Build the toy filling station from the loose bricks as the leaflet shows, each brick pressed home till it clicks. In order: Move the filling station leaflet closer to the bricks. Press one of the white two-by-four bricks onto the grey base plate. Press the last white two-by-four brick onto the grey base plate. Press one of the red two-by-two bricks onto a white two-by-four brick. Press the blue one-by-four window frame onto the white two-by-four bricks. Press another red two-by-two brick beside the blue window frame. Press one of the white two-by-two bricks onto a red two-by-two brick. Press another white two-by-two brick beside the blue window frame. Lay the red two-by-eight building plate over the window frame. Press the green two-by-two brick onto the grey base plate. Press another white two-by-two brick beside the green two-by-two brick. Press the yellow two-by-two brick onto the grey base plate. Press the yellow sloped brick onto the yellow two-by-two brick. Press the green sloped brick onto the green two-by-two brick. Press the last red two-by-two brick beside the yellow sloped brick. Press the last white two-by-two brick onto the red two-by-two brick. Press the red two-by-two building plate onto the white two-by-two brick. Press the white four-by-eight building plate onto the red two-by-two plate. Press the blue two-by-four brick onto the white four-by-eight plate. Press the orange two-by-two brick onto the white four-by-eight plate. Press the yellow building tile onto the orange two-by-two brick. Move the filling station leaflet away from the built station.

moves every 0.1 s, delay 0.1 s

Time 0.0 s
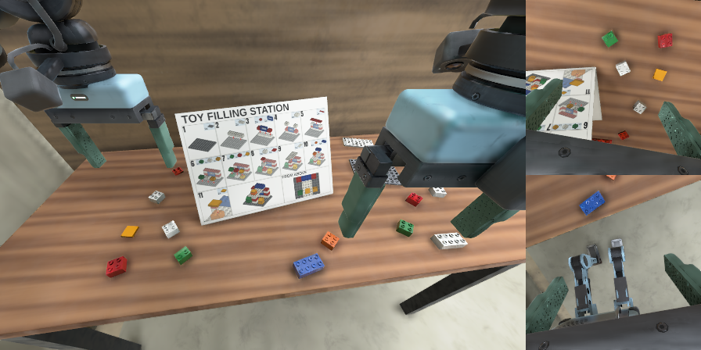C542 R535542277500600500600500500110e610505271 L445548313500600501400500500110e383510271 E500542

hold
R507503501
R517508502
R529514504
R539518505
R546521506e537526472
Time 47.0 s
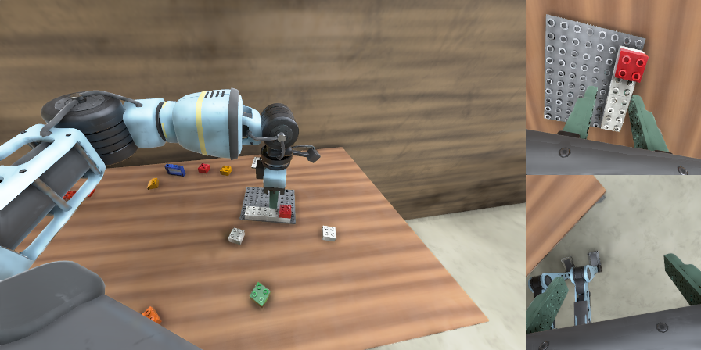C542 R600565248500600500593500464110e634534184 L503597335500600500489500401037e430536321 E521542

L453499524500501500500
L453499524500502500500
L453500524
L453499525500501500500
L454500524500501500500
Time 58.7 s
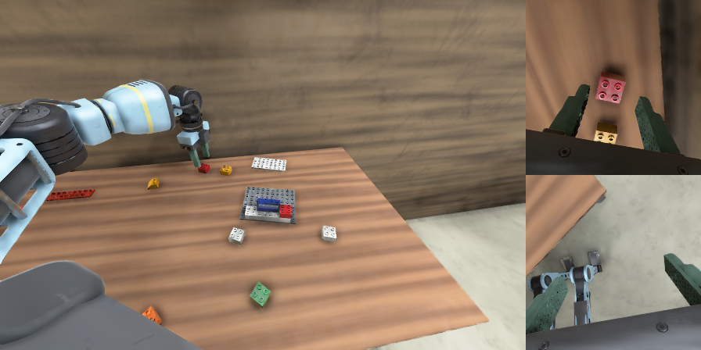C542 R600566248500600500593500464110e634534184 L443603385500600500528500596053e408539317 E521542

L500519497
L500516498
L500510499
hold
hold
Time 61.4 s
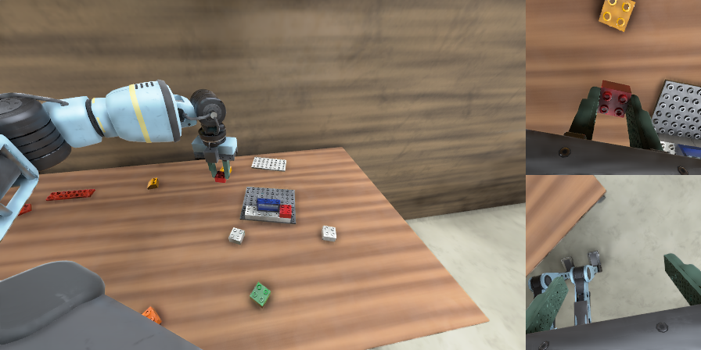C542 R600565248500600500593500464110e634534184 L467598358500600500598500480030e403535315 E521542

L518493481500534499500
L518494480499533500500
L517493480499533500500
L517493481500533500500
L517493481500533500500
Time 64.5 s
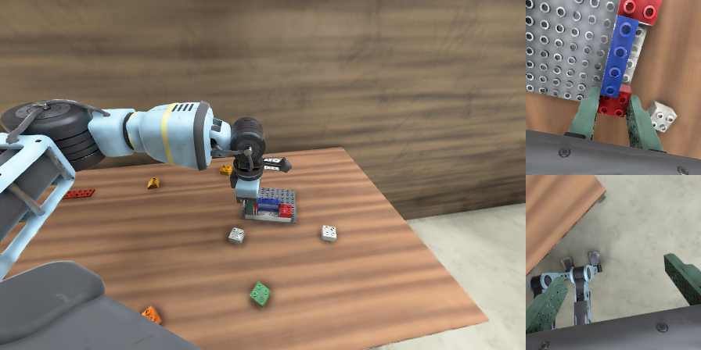C542 R600565248500600500593500464110e634534184 L490604332500600500490500401030e416538320 E521542

L498514500
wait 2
L499508500
L499502500500500500511e501498500
L499501500e501497500
hold
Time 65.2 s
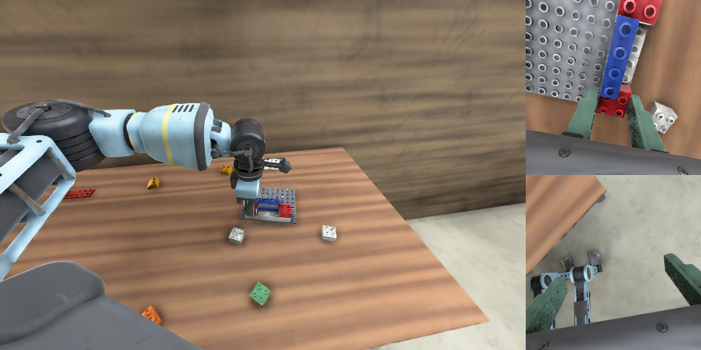C542 R600565248500600500593500464110e634534184 L490604332500600500490500401040e416538319 E521542

hold
hold
hold
L498490500
L492481499500500500512
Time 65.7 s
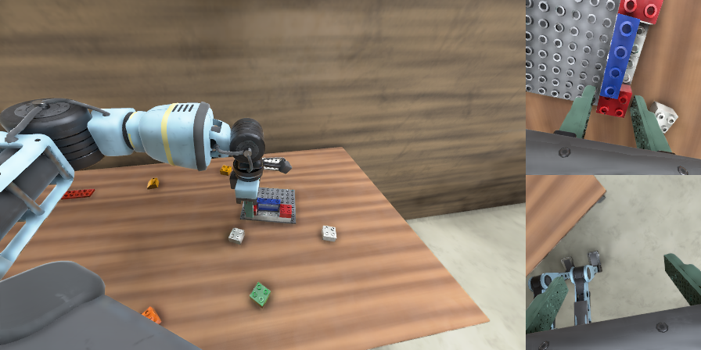C542 R600565248500600500593500464110e634534184 L490604332500600500490500401041e415538319 E521542

L475481496500501500500
L458487493500502500500
L447494491500502500500
L444499491500502500500e449501476
L444501491499502500500e448501471
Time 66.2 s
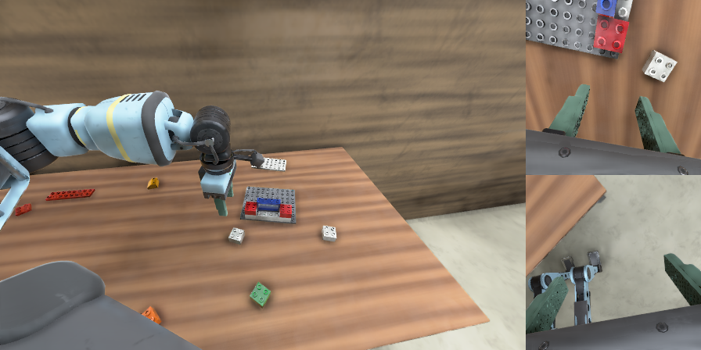C542 R600565248500600500593500464110e634534184 L471597329500600501487501401053e400535314 E521542

L444501491499502500500e451504467
L444501491500502500500e453507463
L444502491500503501500e457508461
L444502491e460508457
L444502491499502500500
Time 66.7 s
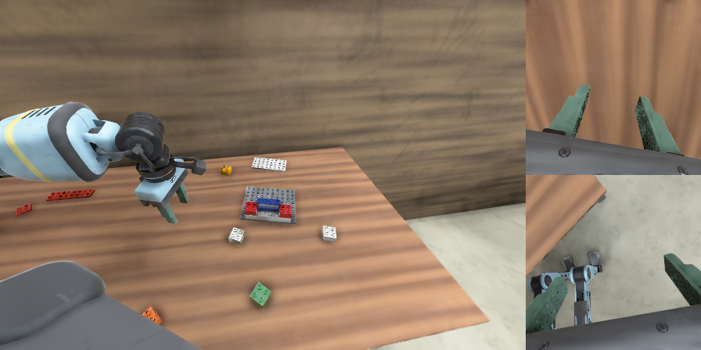C542 R600566248500600500593500464110e634534184 L441597324500600500483500401053e373538295 E521542

L444501491500502500500
L444501490500502500500
L444502490500502500500
L444502491499503501500e483510452
L444501491e486511454
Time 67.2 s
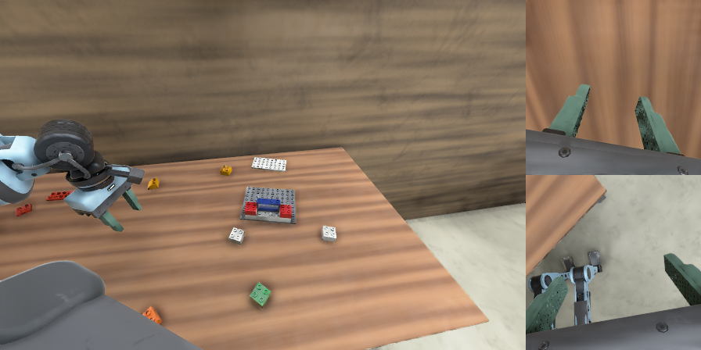C542 R600566248500600500593500464110e634534184 L411598319501600500479500402053e356543269 E521542

L445501491500502500500e489510455
L445502491500502500500e493507460
L445502491500503500500e496505465
L444501491e498506468
L444501491500502500500e499505472
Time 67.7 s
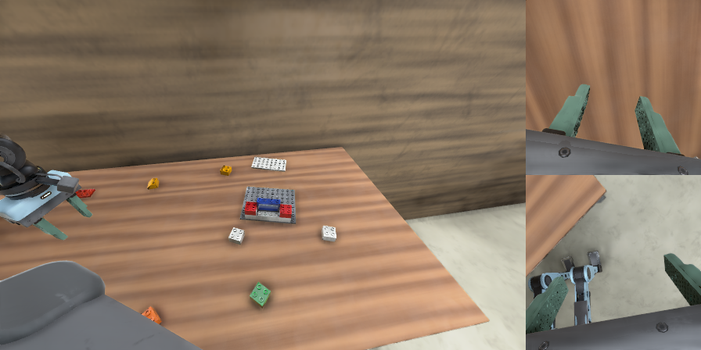C542 R600565248500600500593500464110e634534184 L381599314500600500475500403053e351548246 E521542

L445502491500503500500e500503477
L444502491e500501479
L445501491500502501500e501502485
L444501491500502501500e501502488
L445501491501503500500e500498493
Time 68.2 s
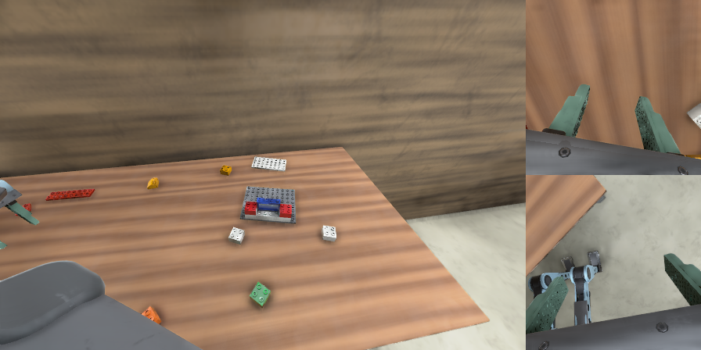C542 R600565248500600500593500464110e634534184 L351599309500600500471500404053e351550234 E521542

L444502491e500499498
L445502492500502501500e500499502
L447503492500503501500e499497508
L456506494e499497510
L467508495e500501508
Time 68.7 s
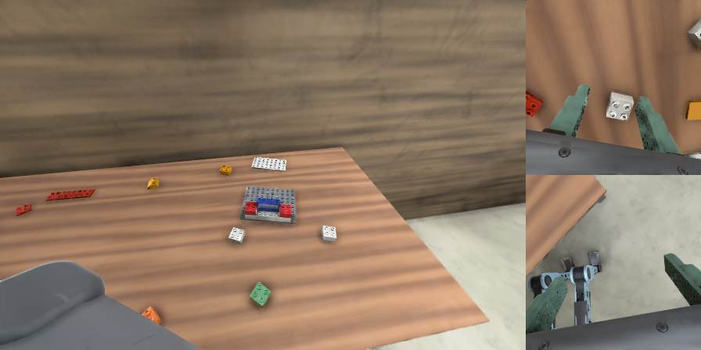C542 R600565248500600500593500464110e634534184 L321601304501600500467500406053e351549233 E521542

L483506498e500502505
Le500501502
L500500501
hold
L500501500500501500491
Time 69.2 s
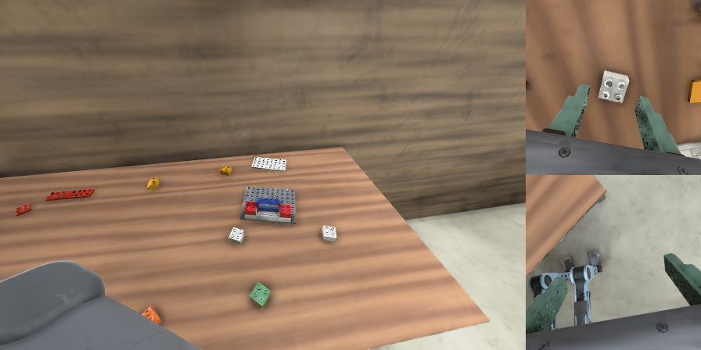C542 R600565248500600500593500464110e634534184 L315603303500600500467500406053e350549236 E521542

L501507500
L501513500
L500517501
L500516501
L500509500
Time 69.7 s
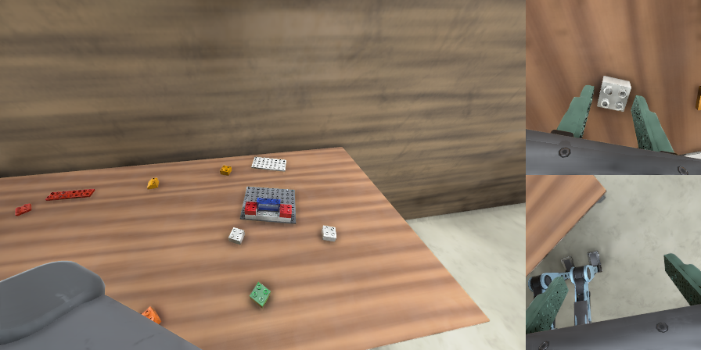C542 R600565248500600500593500464110e634534184 L315608303500600500466500406044e350549236 E521542

L500503500
hold
L500500500500501500460
L500500500500501500460
L500500500500500500460
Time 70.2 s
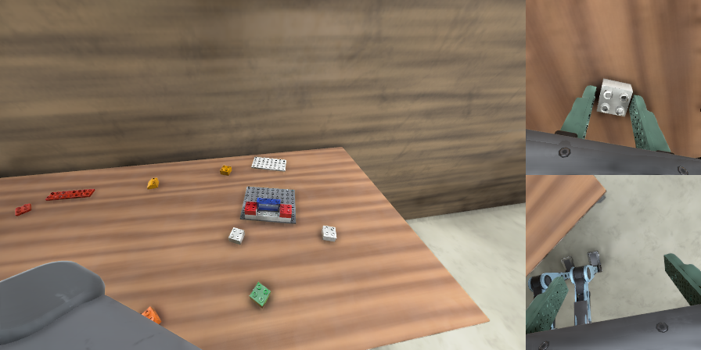C542 R600565248500600500593500464110e634534184 L315610303500600500465500406032e350550236 E521542

hold
hold
hold
L506494501
L515489502
L531489503500499500500e501503489
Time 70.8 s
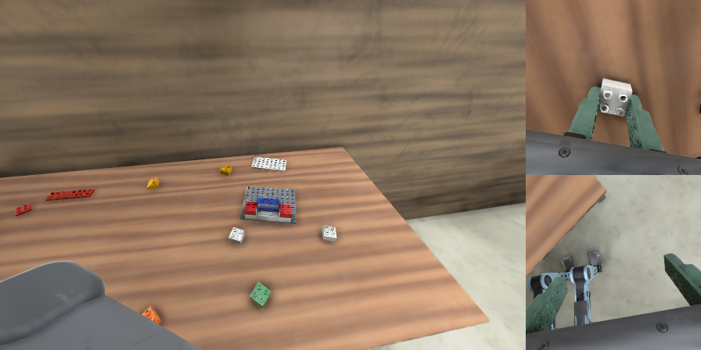C542 R600565248500600500593500464110e634534184 L317608304500600500465500406030e351549236 E521542

L545492505500498500500
L553494507500498500500
L556495507e500499497
L555495507499498499500e500501502
L555494508500497499500e500503505
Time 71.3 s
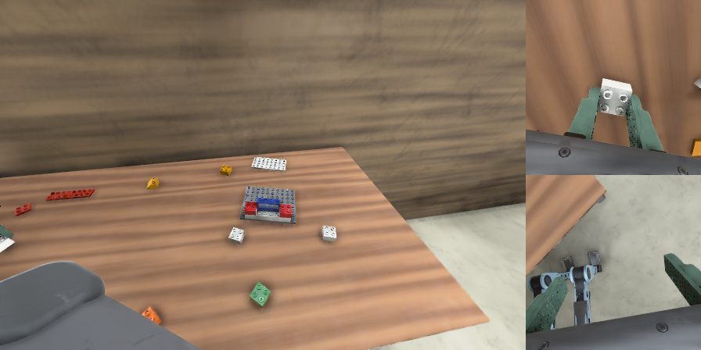C542 R600565248500600500593500464110e634534184 L342604307499600500468500405030e351549231 E521542

L556494508e499500508
Re501503501 L556495507500498500500e499499513
L556495507499498500500e499498519
L555495508500498500500e500497524
L555496507500498499500e501497528
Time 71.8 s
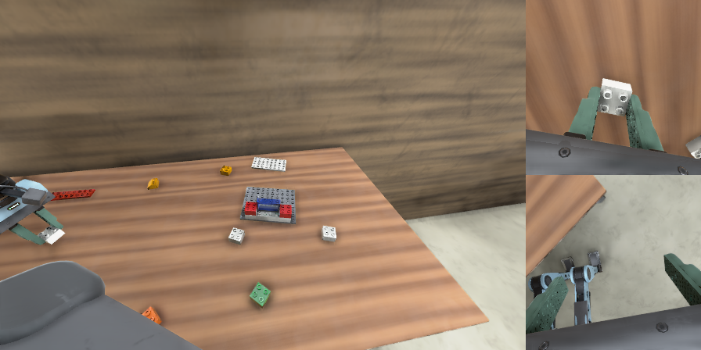C542 R600565248501600500593500464110e634535185 L372602311499600500472500404030e350549236 E521542

L555494508500498499500e501497530
L555495508500498500500
L555495508500498500500
L555495507500498500500
L556494507500498500500
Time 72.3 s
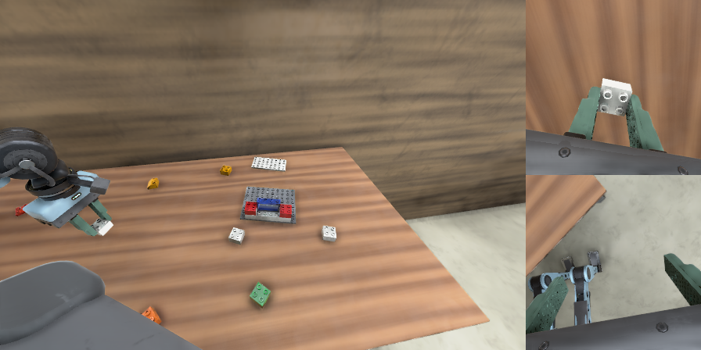C542 R600565248501600500593500464110e634535184 L402599315499600500475500403030e352546254 E521542

L556494508500498499500
L555495508500498499500
L555495507500498500500
L556494507500498500500e531487551
L556495508500498500500e535486549
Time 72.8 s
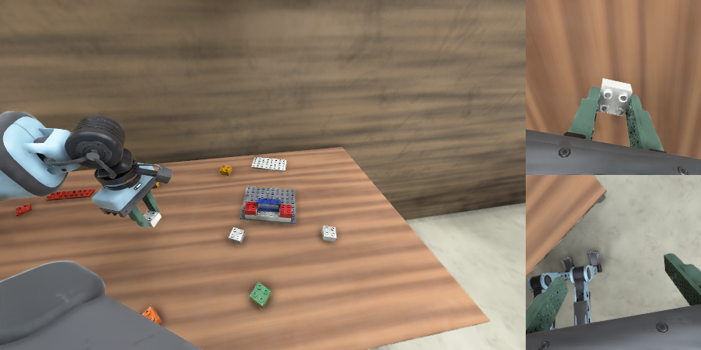C542 R600565248501600500593499464110e634535185 L432596319499600500479500402030e362541281 E521542

L555495508500498499500e539487545
L555495507500498499500e542489542
L555494508501498500500e547490538
L556494507501498500500e550491535
L556494507500498499500e549490529
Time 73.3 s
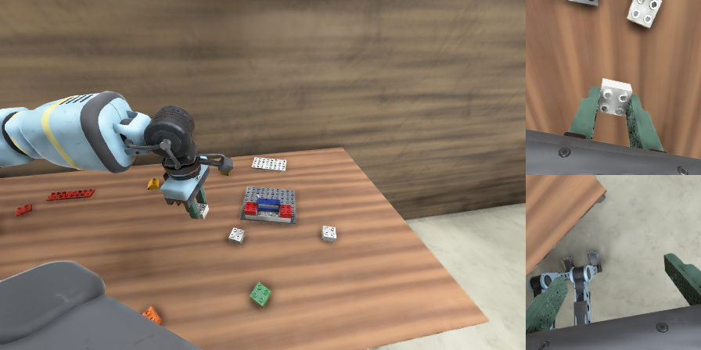C542 R600565248501600500593500464110e634535184 L461593323499600500483500402030e384534305 E521542

L555494507500498499500
L555495507500498500500
L556495507500498500500
L556495507500498499500
L555496507501498499500e553496510
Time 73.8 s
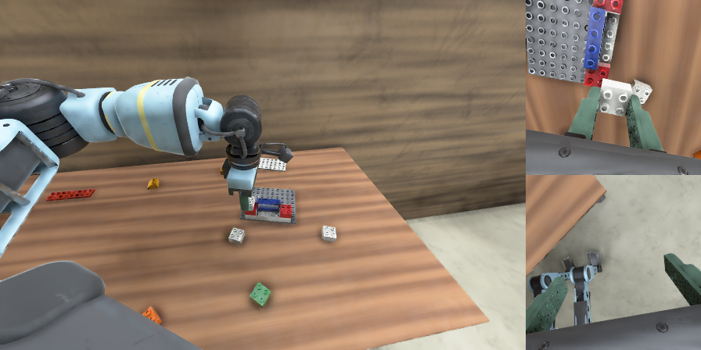C542 R600566248501600500593500464110e634535184 L491590327499600499487499401030e413531318 E521542

L553498507e552496505
L544501506501499500500
L532504504500499500500
L517503503500499499500
L505501501
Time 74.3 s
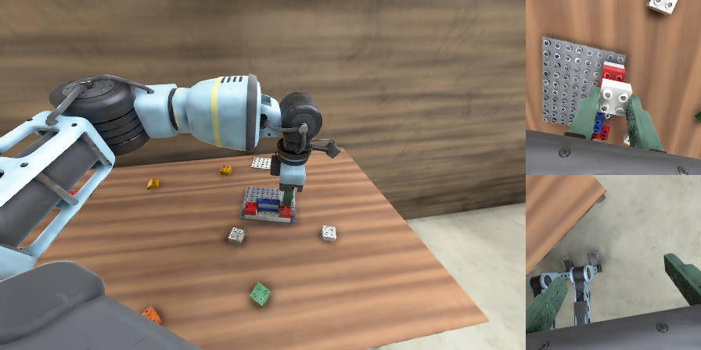C542 R600566248501600500593500464110e634535184 L514591329499600500489500401030e438530321 E521542

hold
hold
hold
hold
L498507501
L497513502
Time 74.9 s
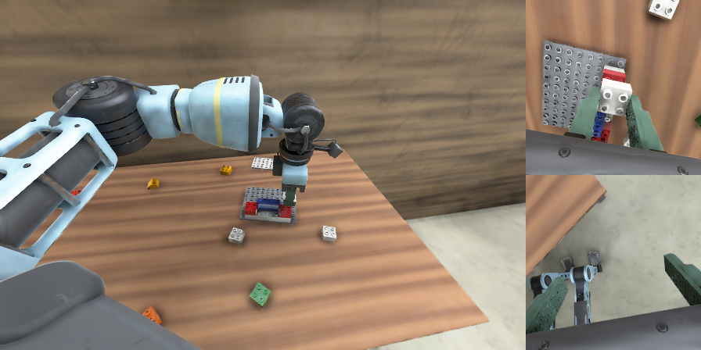C542 R600565248500600500593500464110e634535184 L515591330500600500489500401030e439531321 E521542

L498517501
L499516500500499499500
L499510500
L498504500
L499502500
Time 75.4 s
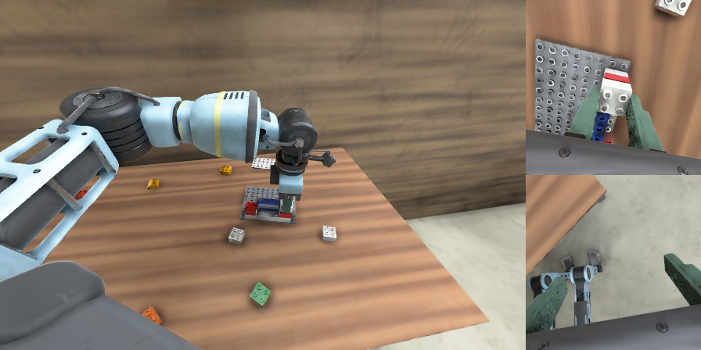C542 R600565248500600500593500464110e634535184 L514598330501600500490500400030e438534321 E521542

L500503500
hold
L500502500
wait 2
L499506500
L499510500500500501500
L499513500499500501500
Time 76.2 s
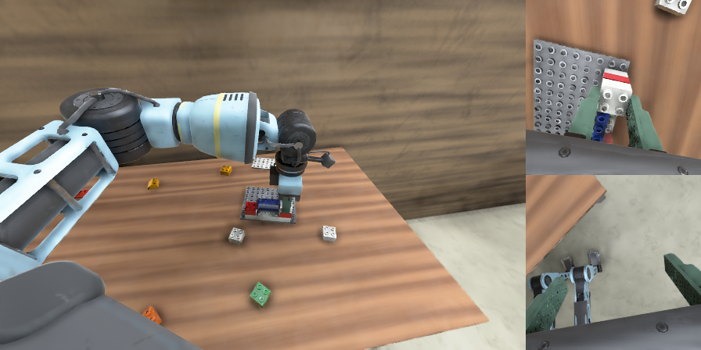C542 R600566248500600500593500464110e634535185 L514599330501600500490500400030e437535321 E521542

L498514500
L498514500
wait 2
L499508500
L500502500500500501511
L500501500
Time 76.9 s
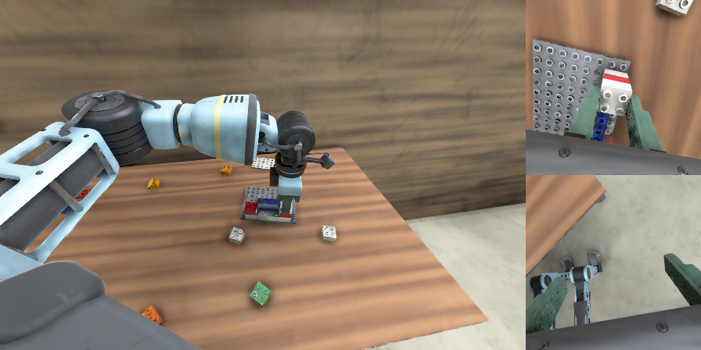C542 R600566248501600500593500464110e634535185 L514599330501600500490500400030e438536322 E521542

hold
L500499500
hold
hold
hold
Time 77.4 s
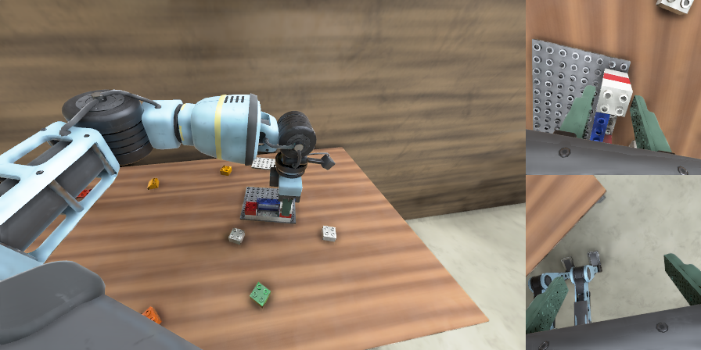C542 R600565248500600500593500464110e634535184 L513599330500600500490500400041e438535321 E521542

L498489499
L493479497500501500512
Re500501500 L478478490500504500500e476485498
L462483483500506500500
L453491479500507500500
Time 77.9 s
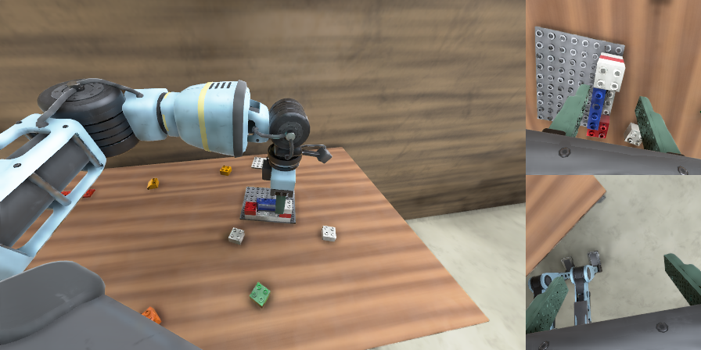C542 R600565248500600500593500464110e634535184 L507592327500600500486501401053e433531321 E521542

L451499478500508500500
L453512478499508501500
L457523481499507501500
L471529487499506501500
L485528494500505501500e489510497
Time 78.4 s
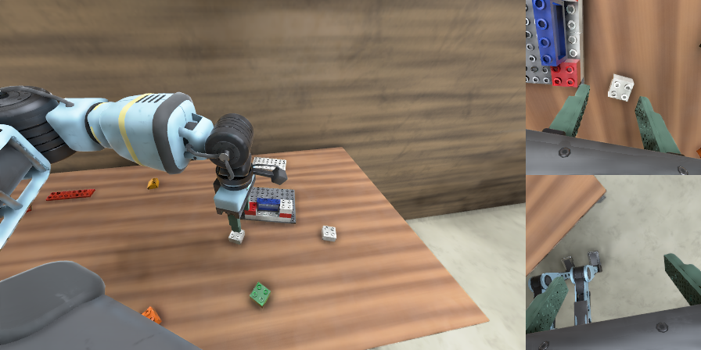C542 R600565248500600500593500464110e634535184 L483597316500600500473500404053e409533317 E521542

L496518498
hold
L500501499
L500500500
L500501500500500500491
L500507500
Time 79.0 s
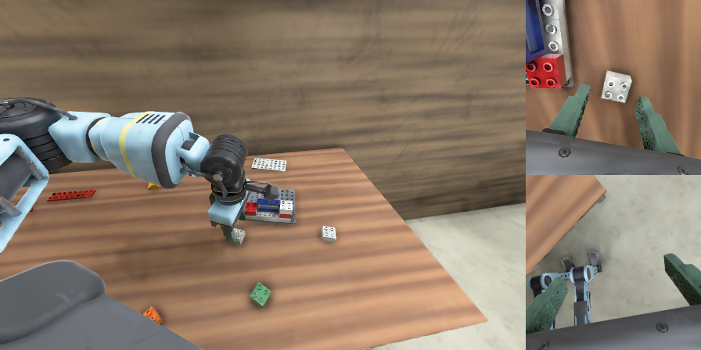C542 R600566248501600500593500464110e634535184 L481604315500600500470500405053e406537317 E521542

L500514499
L500518498
L500517498
L500510499500501500500
hold
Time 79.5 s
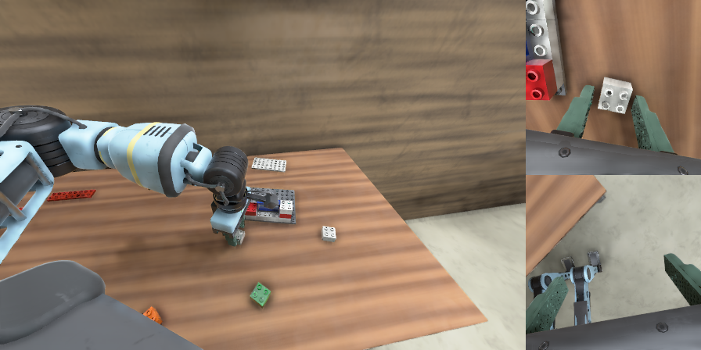C542 R600566248501600500593500464110e634535184 L481610315500600500470500405044e407540317 E521542

L500500500
L500500500500500500460
L500500500500500500460
L500500500500500500466
hold
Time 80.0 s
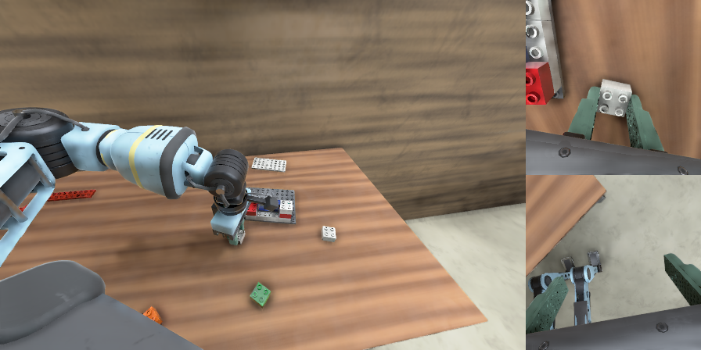C542 R600566248501600500593500464110e634535184 L481611315500600500469500405030e407541317 E521542

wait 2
L500490501500499500500
L502479504500498500500
L506470513500495500500
L510466523500491500500
L513468531500489500500e513482503
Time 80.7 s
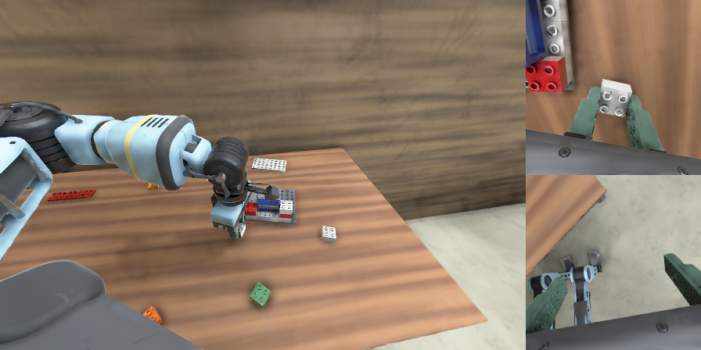C542 R600566248501600500593500464110e634535185 L482603317500600500473500404030e407537317 E521542

L514473533500489500500
L512483528500492500500
L509492520500495499500
L504499510500497500500
L501500503
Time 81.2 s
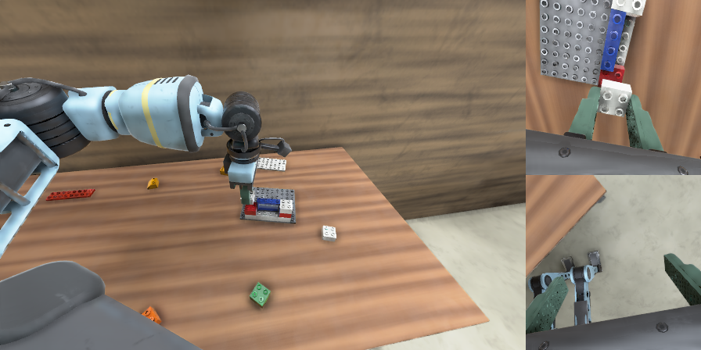C542 R600565248500600500593500464110e634535184 L489591332500600500489500401030e413531318 E521542

hold
L500500500
L500501500
L501506499
L502512498
L501516499
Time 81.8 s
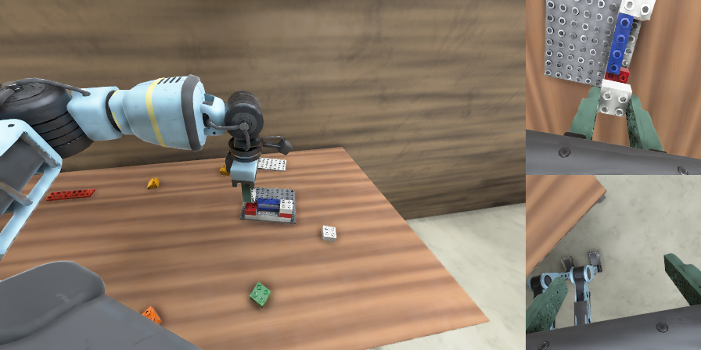C542 R600565248501600500593500464110e634535185 L489592333500600500490500401030e414531319 E521542

L500515500
L501510500
L502505500
L502502500
L500502500
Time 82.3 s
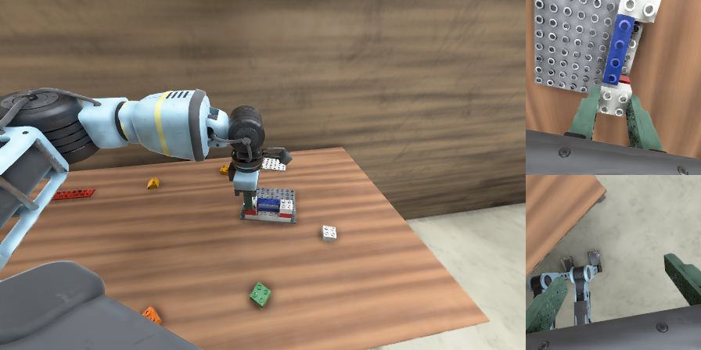C542 R600565248501600500593500464110e634535184 L490598332500600500490500401030e415534319 E521542

L500502500
hold
hold
L500506500
L499510500
L499513500499500500500
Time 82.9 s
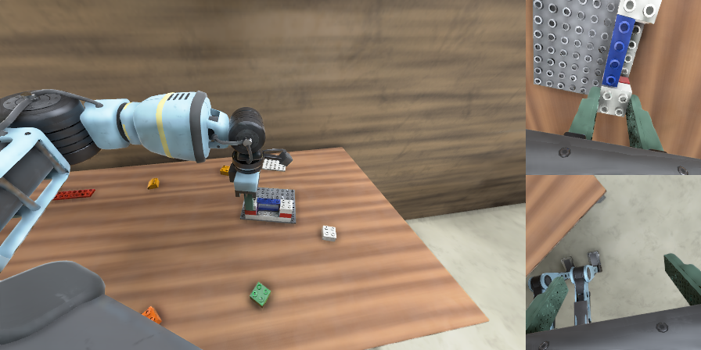C542 R600565248501600500593500464110e634535185 L490599332500600500490500401030e415535319 E521542

L499515500
hold
hold
hold
L499507500
L500502500500500500511
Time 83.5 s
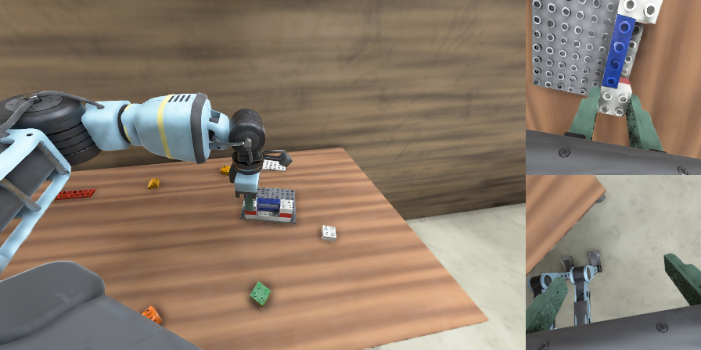C542 R600565248501600500593500464110e634535185 L490599333500600500490500401030e415535320 E521542

L500501500
hold
hold
L500499500
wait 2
L497493500
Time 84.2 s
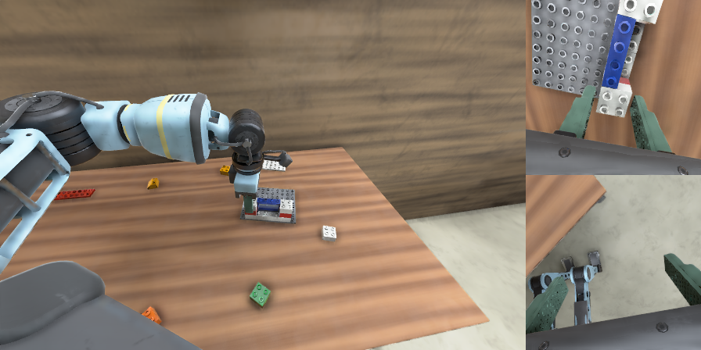C542 R600565248500600500593500464110e634535184 L490599332500600500490500401041e415535319 E521542

L491487501500500500512
L475489504500499500500e477492493
L459496506500498500500e464495488
L448500507500497500500
L445502507500498500500
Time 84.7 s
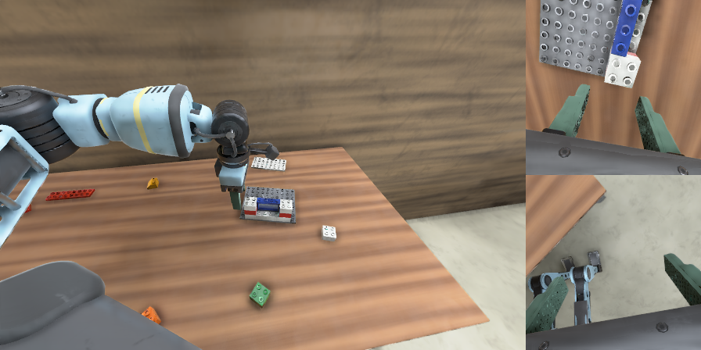C542 R600565248500600500593500464110e634535184 L480595334500600500491500400053e406533316 E521542

L445503507500498500500
L446503508500498500500
L445502508500497500500
L445502507500497500500
L444503507500497501500e468503472
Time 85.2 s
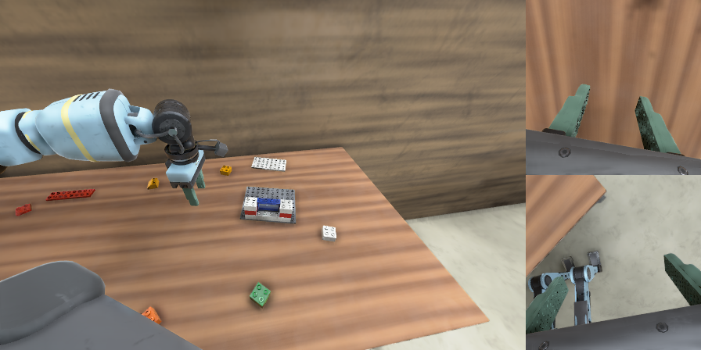C542 R600565248500600500593500464110e634535184 L451597338501600500496500400053e382537303 E521542

L445503508
L446502508500498500500
L445503507499497500500
L445503507500497500500
L446502508500497500500
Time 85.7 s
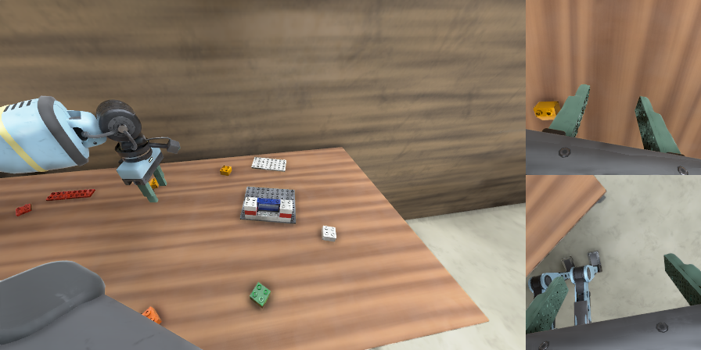C542 R600566248500600500593500464110e634535184 L421598342500600500501500400053e367540288 E521542

L445502508
L446502507500498501500
L445503507500497501500
L445503508500497500500
L445502508500497500500
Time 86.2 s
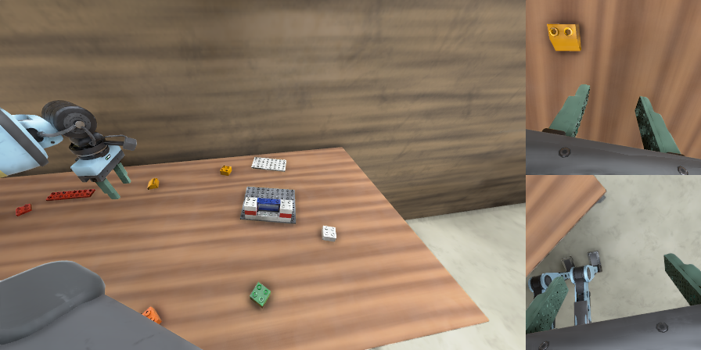C542 R600565248500600500593500464110e634535184 L391599346500600500505500400053e359542276 E521542

L446502507500497500500
L446503507
L446503508501498500500
L446503508501497500500
L448505508500497501500
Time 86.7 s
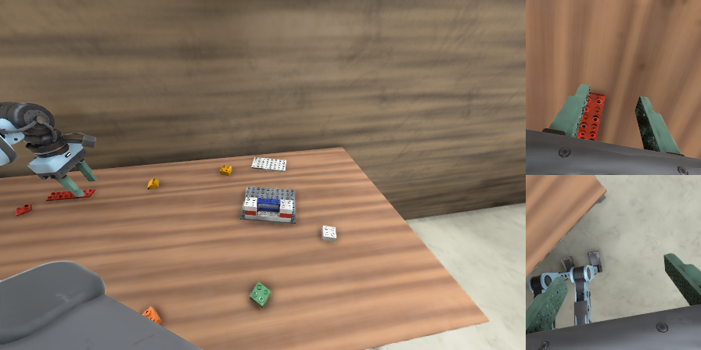C542 R600565248500600500593500464110e634535184 L362601350500600500510500400053e358542274 E521542

L457508506500498501500
L470509505
L484505503
hold
hold
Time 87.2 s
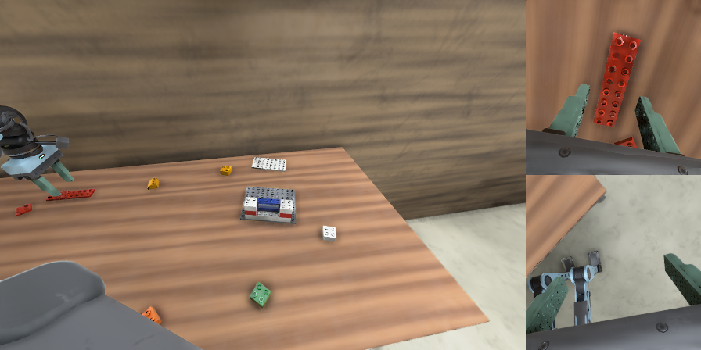C542 R600565248501600500593500464110e634535184 L342604352500600500513500401053e361543278 E521542

hold
L500501500500499500500
hold
L500504500500500500491
L501512500500501500500
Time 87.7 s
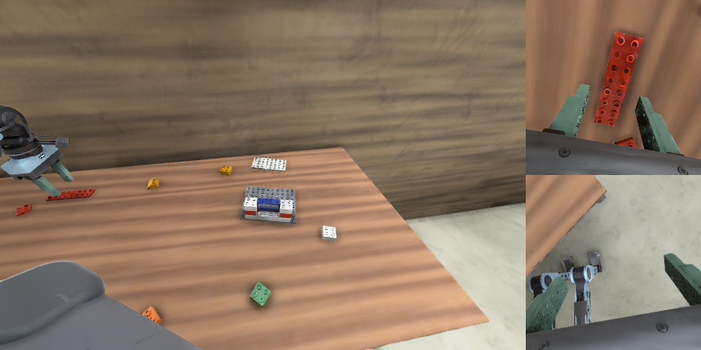C542 R600565248500600500593500464110e634535184 L342604352500600500514500401053e361543279 E521542

L501518499
L501520499500501500500
L501514500
L501506500
hold
